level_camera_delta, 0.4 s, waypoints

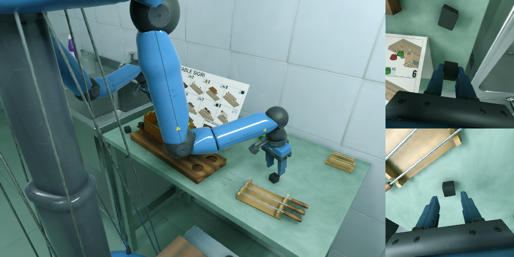R 304 638 790, 17 98 10, -53 0 85, 45. L -199 621 1321, 29 92 27, -68 -1 74, 27. Base. Camera 704, 0 51 86, 100 0 0

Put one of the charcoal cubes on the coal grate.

R500500500 L556433389498556499496 B500500500
